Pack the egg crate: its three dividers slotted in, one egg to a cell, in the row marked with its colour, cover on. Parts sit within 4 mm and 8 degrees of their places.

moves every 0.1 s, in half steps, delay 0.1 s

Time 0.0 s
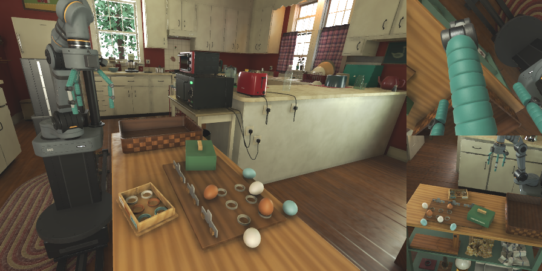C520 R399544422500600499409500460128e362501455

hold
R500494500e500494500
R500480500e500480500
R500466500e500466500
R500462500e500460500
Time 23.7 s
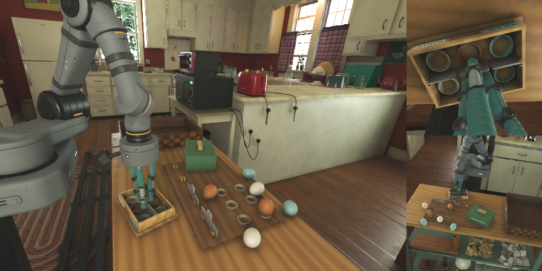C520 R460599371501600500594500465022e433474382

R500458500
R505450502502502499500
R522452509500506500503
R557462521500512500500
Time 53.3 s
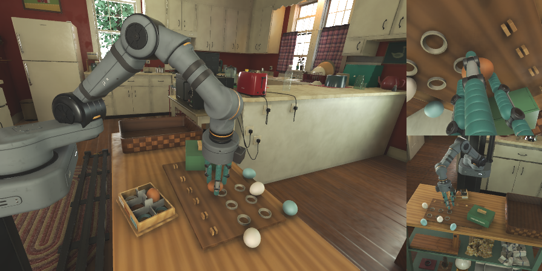C520 R515594388499596529410512458042e467489377

R511496508492522530500
R512498507492522530500
R512500507491520531500
R510500506491520531500
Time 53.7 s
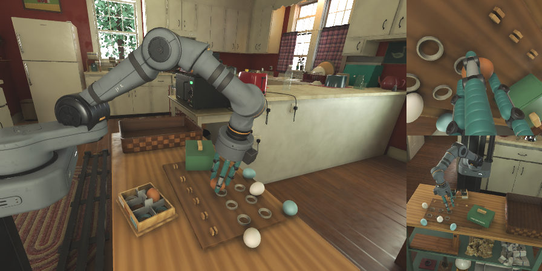C520 R518593389481595524404488473042e478495378

R511500508492520530500
R510500506494520529500
R507502505495518527500
R504502505496510515500
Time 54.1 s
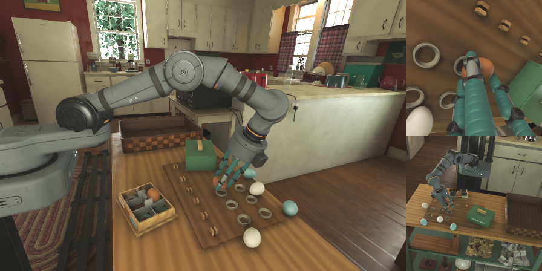C520 R520593390463590522407465489042e490506376

R502502504500504504500
hold
hold
R502506499503498496500
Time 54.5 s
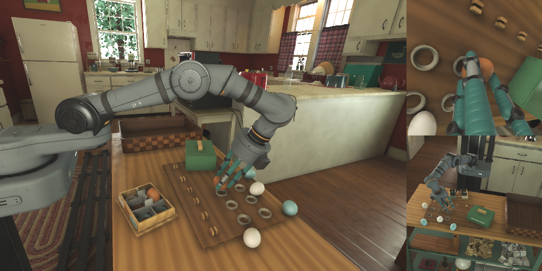C520 R521594391460589522408461493042e494511375

R501514497504498494500
R499516498
R501512497
R502510499
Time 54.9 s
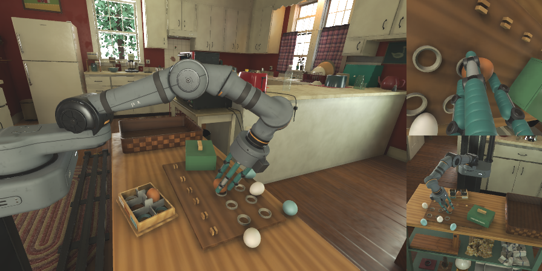C520 R521596391462590524407463491042e493510374

R502506499
R500502500
R500500500500500500510
hold
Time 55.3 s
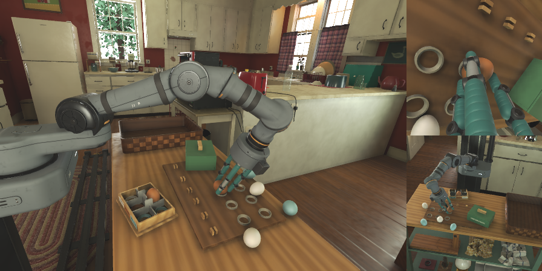C520 R521597390462590523407463491043e493511374

hold
hold
hold
hold
R503488496500500496508
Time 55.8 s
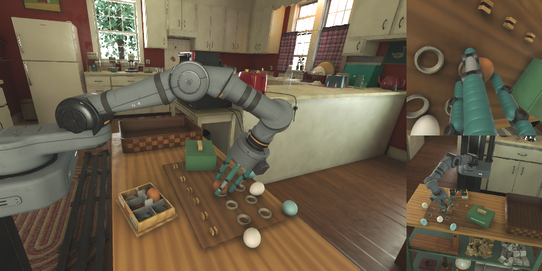C520 R521597390462590523407463491053e493511374

R505476493501502488506
R499478494502506477500e449446509
R491486495502508468497e426434516
R484490499502508463500e409434519
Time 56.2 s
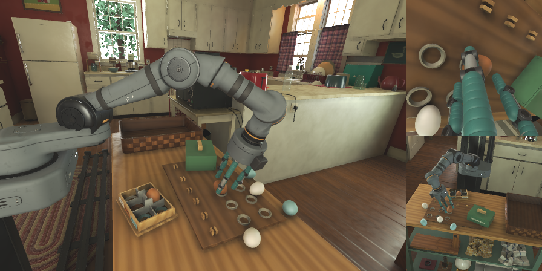C520 R521594389474593526403475493058e488505375

R485490496502510462500
R485490492502510462500
R485492492502510463496
R484492494502510463500
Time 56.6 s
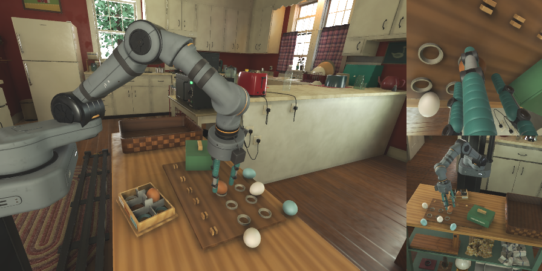C520 R518592389504596529400504500056e468492378

R484492494502510462500
R484492494502510462500
R484492494502510463500
R484492494502510463500
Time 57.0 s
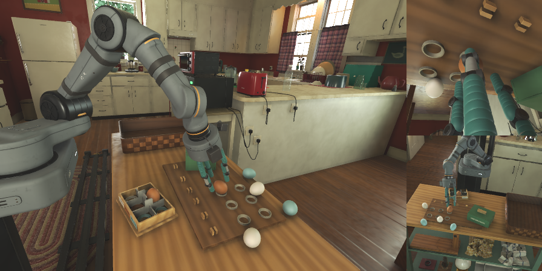C520 R514590388533590530406532507053e450485380

R484492494502510463500
R484494494502508463500
R488496494502508468500e432524484
R495498494500506482500
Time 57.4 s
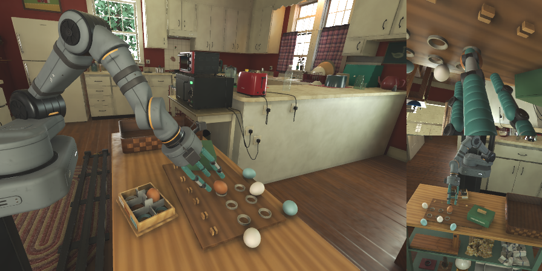C520 R510589388557577529418556514053e432488378

hold
R503502501
hold
hold
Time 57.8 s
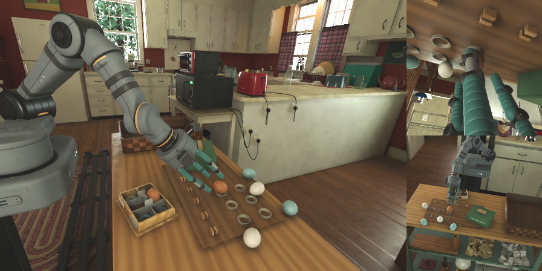C520 R510589387561574528421560515053e427490377

hold
R510510506500500500492
R517522512500500500486e526514508
R519526513e533514509
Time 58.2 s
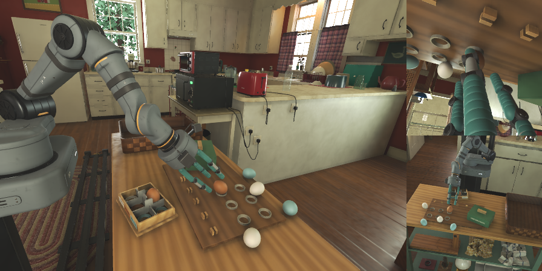C520 R511590388561574528421560515049e428490377

R518520509
R510512506
R504506503
R503502501
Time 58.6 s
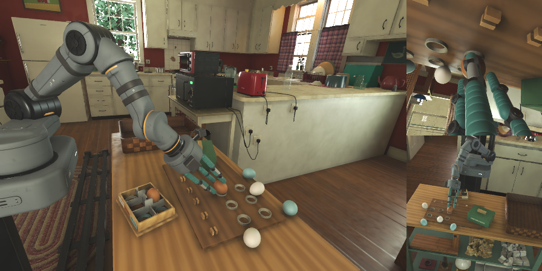C520 R514594390561574528421559515039e433493379

hold
hold
R498500501500500500492
hold
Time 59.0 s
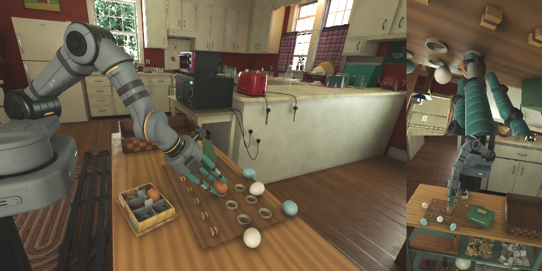C520 R514594390561574528421560515039e434494379

R500500500
hold
hold
R500500500500500500497
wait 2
R494484496500502504500
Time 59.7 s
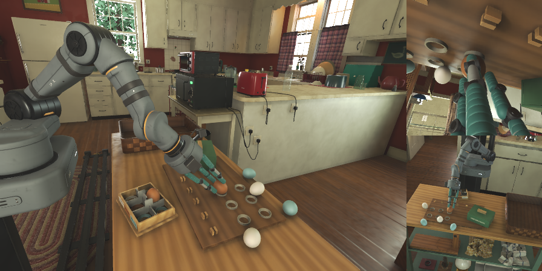C520 R514594390561574528421560515033e433494379

R483468493500506509500
R459462484502514517500
R435464476501520526500
R423468468501522530500
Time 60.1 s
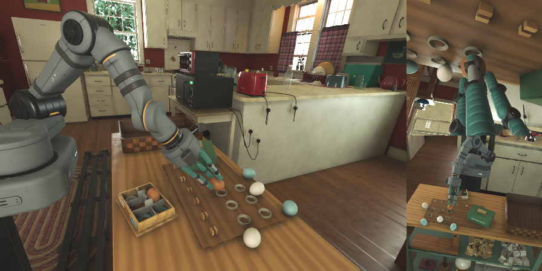C520 R510589388557578525418554520033e431486380

R420474467502522532500
R418476468504524531500
R417478466504524531500
R416480467502522532500
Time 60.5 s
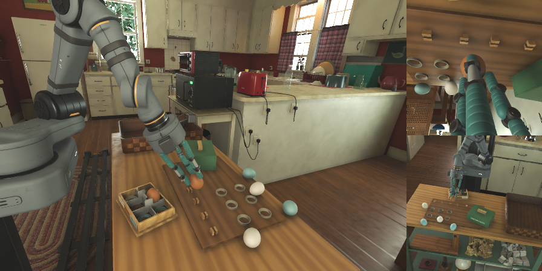C520 R493582382543589517413535535033e427471383

R415484466503522534500e468482507
R413486466503524534500
R410486465501524535500
R415490466500522533500
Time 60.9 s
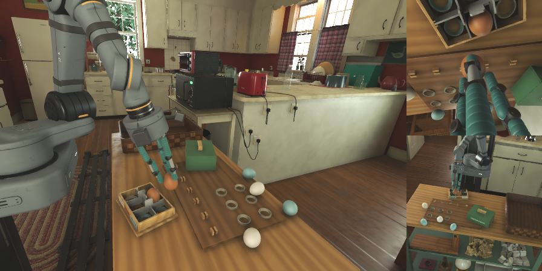C520 R475578375525596513415515551033e420466385

R420496467501520530500
R435502476501518524500
R456508483501512520500
R479508493501506511500
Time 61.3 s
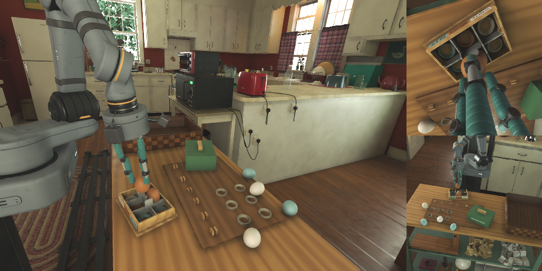C520 R458577368507599512422498563033e417465385

R495504498500502504500
hold
hold
hold
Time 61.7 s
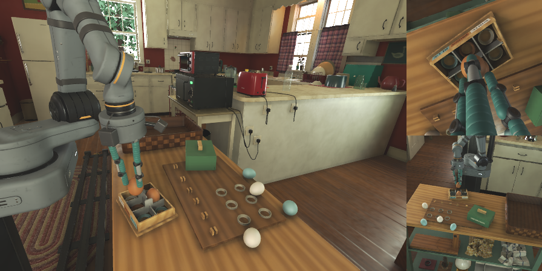C520 R455578367503599512424494565033e419465384

R500522500e506510488
R498542501502500499500e516518477
R496548500
R499542498
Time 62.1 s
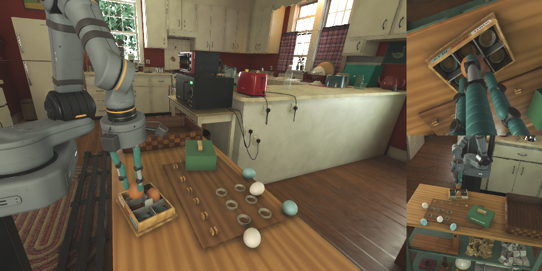C520 R455583368502599513424493565033e420467381

R500538500
R498534501
R498522501
R500510500e496512497
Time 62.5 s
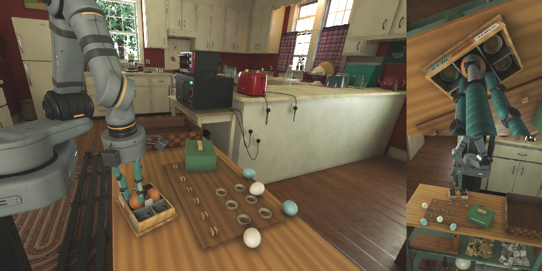C520 R455591368503599513424494565033e426470377

Re492506502
R497500499502500499504
hold
R500500500500500500500
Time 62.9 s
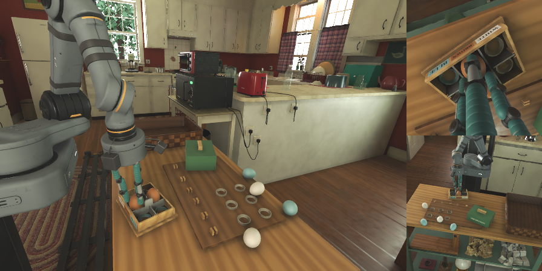C520 R455593368503599513424494565034e426471377

hold
hold
hold
R504482500499498498500
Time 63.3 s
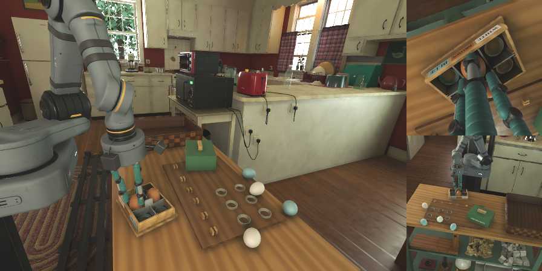C520 R455593368503599513424494565037e425471377

R512464503498494496505
R539466508497484490500
R567478514496474482509
R585490519496470478500
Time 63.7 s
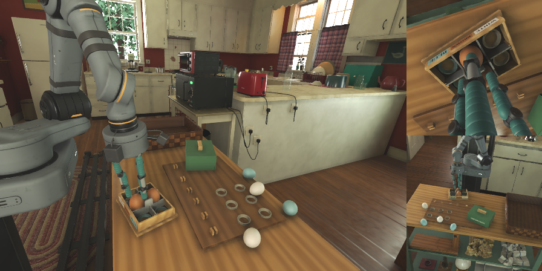C520 R459587368506599512420497560040e423469380

R587494520496470478505
R587496520496468478500
R587498520495468476506
R587500520497468475500
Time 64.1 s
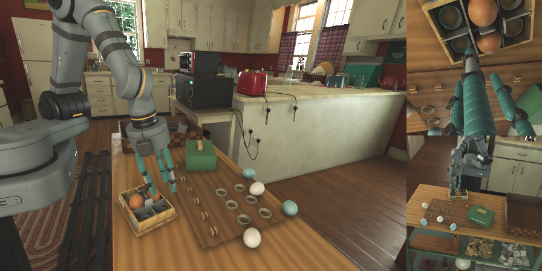C520 R477585372518598512409512540051e427471381

R587500520497468475505
R590500521494470474500
R588500522494470474505
R588502522495468476500
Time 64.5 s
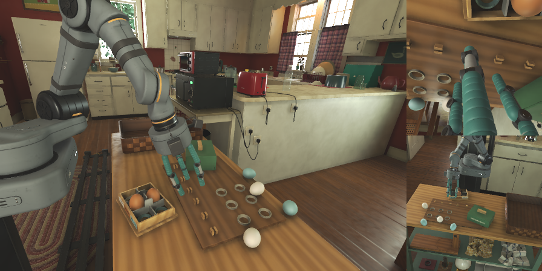C520 R496586377532594514406529518059e433475381

R587504520495468476500e524546495
R587504520497468475500e525548492
R586504521497470475500
R587506520495470476500
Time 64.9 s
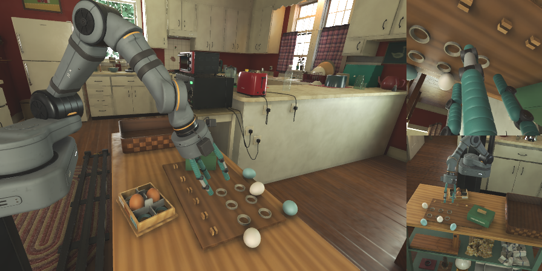C520 R515586381543588520411544494064e440483381

R586508523495468476500
R585508524496470473500
R581510521497472475500
R564512518497476479500
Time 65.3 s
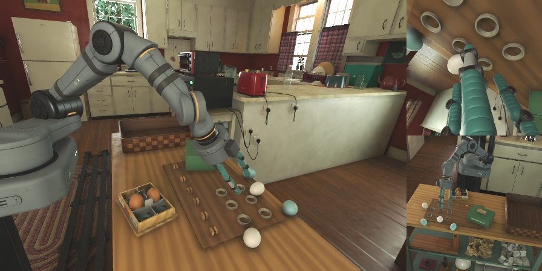C520 R533588386551581527423558473064e449494379

R546512513497482484500
R524508508
R507502501500498496500
R502500499
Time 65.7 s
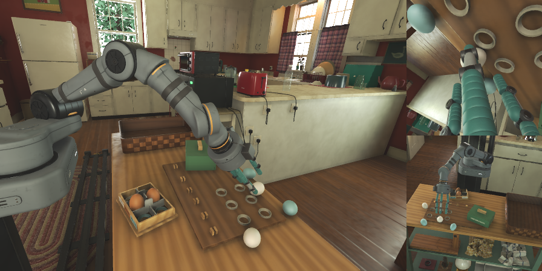C520 R543590389555576533434564461064e454502378

hold
R500502500500500500500
hold
R502502499500500500494
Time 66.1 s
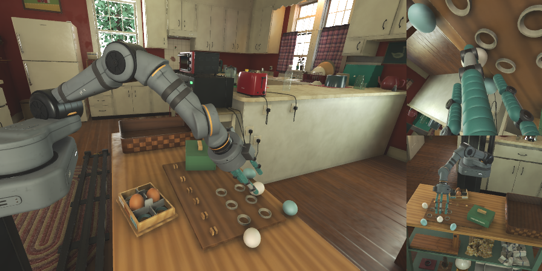C520 R544590389556576533435565461064e454503378

R508510503
R517522507500498500490
R520526510
R518524509498500501496
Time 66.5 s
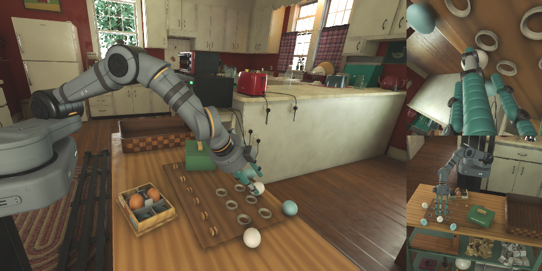C520 R545592390556576533435565461056e456505378

R515520508
R512518507
R510514506
R505506502
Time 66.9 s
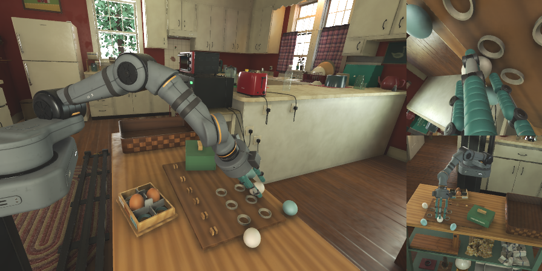C520 R549597392555577533434564460049e460509379

R503502501
hold
hold
R500500500500500500492
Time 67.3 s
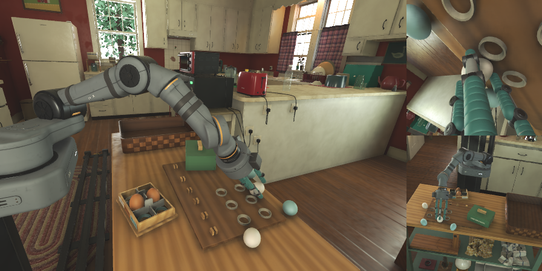C520 R550598392555576533435564460049e461510380

hold
hold
hold
hold
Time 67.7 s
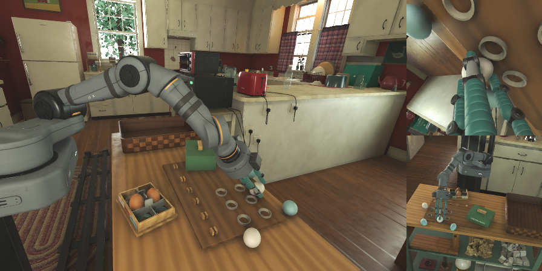C520 R550598392555576533435565460043e461510380

hold
R494490501495498504500
R487482502492494511500
R480482501484492519500
R471490500481492525500
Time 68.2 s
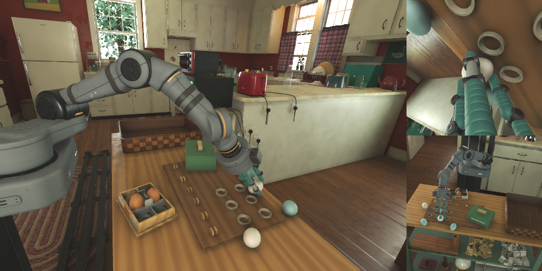C520 R548596392551581531433559456043e461506380

R468494502477490526500
R465496501475490527500
R466496499475490527500
R466496499476490529500
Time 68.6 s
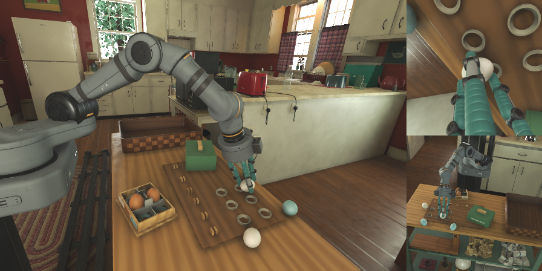C520 R541594393532593519427537443043e466497384

R466496499476490529500
R467498500475490527500
R465498501477490526500
R465498501477490526500
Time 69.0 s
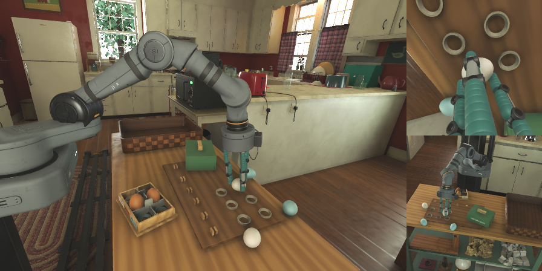C520 R534594392511599504426511433043e471495389

R466498499475490527500
R466498499476490529500
R466498499478490528500
R467498500477490526500
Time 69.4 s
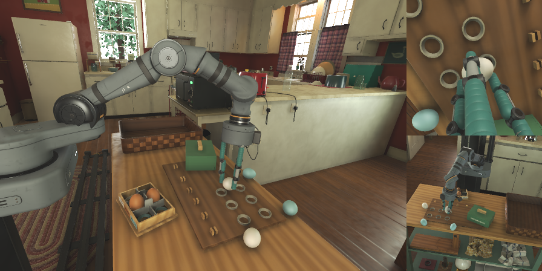C520 R526593392491599486432484428043e477499395

R470500501478490524500
R476504501483492519500
R486504498490496511500
hold
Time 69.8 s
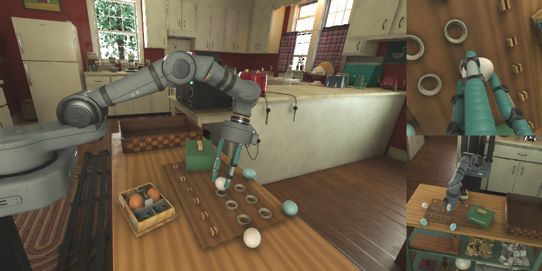C520 R521593392477593472441464428043e483505399

R498498501
hold
hold
hold
R500508500502502499500
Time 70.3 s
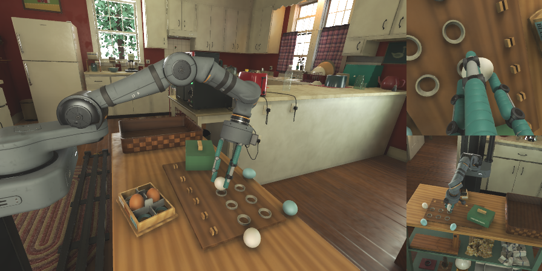C520 R520593392477593471441463428043e483506400

R502514499503502496500
R502516499503502496500
R500512500
R499510498
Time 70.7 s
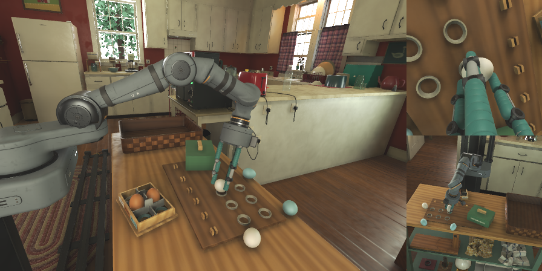C520 R521595392478594473440465428043e483506400

R500506500
hold
R500502500500500500510
hold
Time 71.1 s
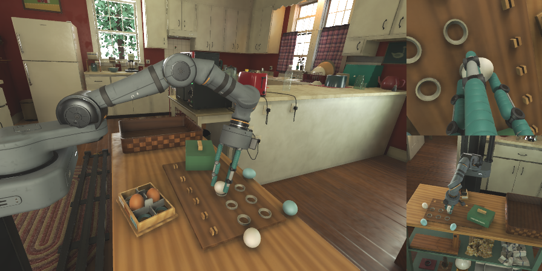C520 R520597392478594473439465428043e483507400

hold
hold
hold
hold
R504486503503498496508
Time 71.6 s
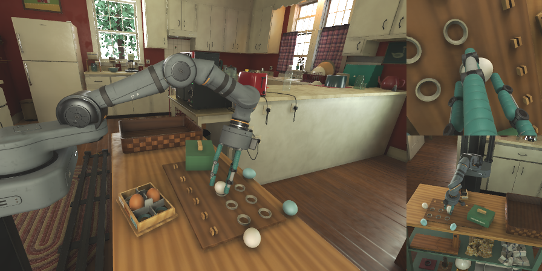C520 R520597392478594473439465429053e483507400

R505476506505496493507
R501478502512490488500e464462495
R497488493518486482500
R493492490523484478500
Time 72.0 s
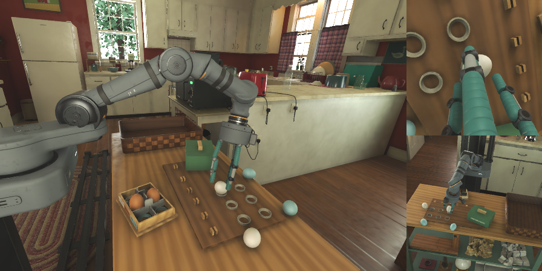C520 R521594392484596477441472425060e479502399

R493492490523484478497
R493494490523484478500
R493494490523484478500
R492492488523484478500
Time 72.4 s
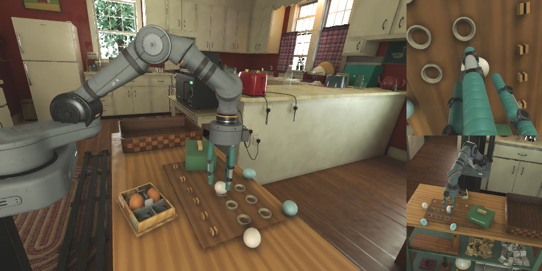C520 R519592390502600493448495415057e466490393

R495494489523484478500
R495496489523484478500
R492494488523484478497
R492492488523484478500
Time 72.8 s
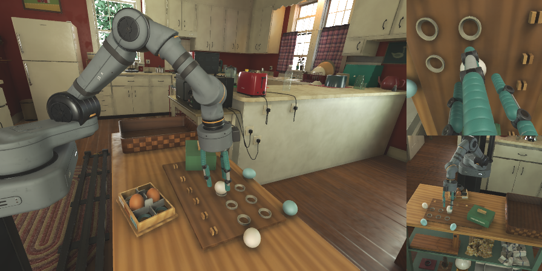C520 R518591388519598511460518410057e457484386

R492494488523484478500
R493496490523484478500
R493496490523484478500
R493494490523482478500
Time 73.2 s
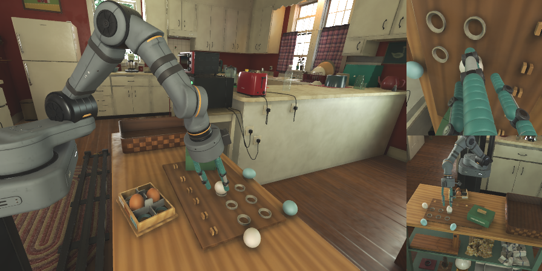C520 R516590386532590529475538411054e451483378

R493494490522482476500
R493496490521484479500
R495498494518486482500
R498500496510492489500
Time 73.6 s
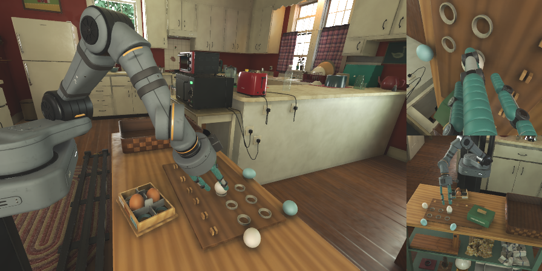C520 R514589384541578548493555417054e449488368

hold
hold
hold
hold
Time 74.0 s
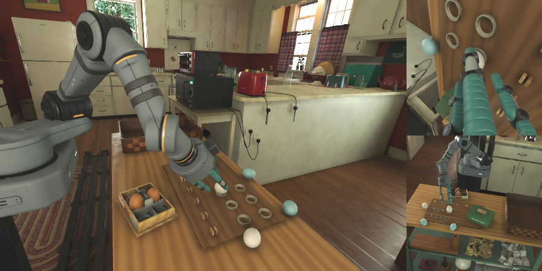C520 R514589383543573553499559419054e449491365

R506512508503498501492
R510524517504498503486
R511526519
R510522515
